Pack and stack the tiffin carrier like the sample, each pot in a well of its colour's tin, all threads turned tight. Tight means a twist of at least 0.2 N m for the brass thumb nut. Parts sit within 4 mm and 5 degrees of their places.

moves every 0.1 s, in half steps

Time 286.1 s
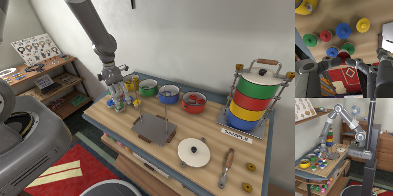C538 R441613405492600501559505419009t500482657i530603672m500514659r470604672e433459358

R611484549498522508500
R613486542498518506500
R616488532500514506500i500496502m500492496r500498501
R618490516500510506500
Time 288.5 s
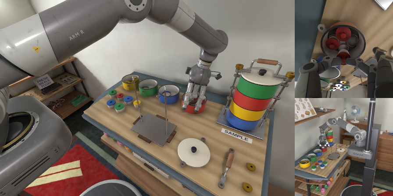C538 R542620398474597502485498401009t500482657i530595677m500514659r470598675e485506353

R500544500
R500532500
R500524500
R500520500
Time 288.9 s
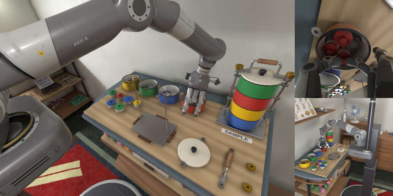C538 R542627398474597503485499401009t500482657i530595677m500514659r470598675e486511354

hold
Rt500504499m500494497r500499500
Rt500501500m500498500
Rt500499500m500501500r500501500
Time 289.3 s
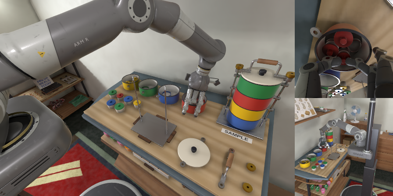C538 R542627398474597503485499401009t500482657i530595677m500514659r470597675e486512354

Rt500498500m500502500r500501500
Rt500497500m500503500
hold
hold
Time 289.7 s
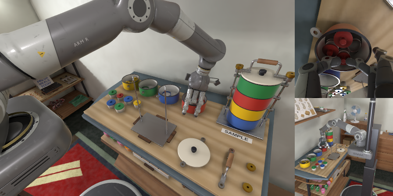C538 R542627398474597503485499401012t500480657i530595677m500515659r470599675e486511354

hold
Rt500497500m500503501
Rm500504501
hold
